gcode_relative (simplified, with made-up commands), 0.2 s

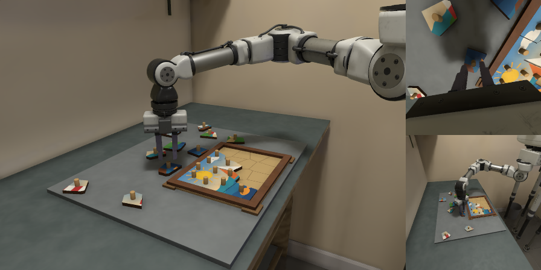R 751 68 60, 0 0 -100, -82 -58 0, 28. Base. Camera 294 650 390, 48 -81 -35, -86 -50 -1

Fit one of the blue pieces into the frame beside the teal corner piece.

G91 G1 X0.1 Y0.0 Z-10.1
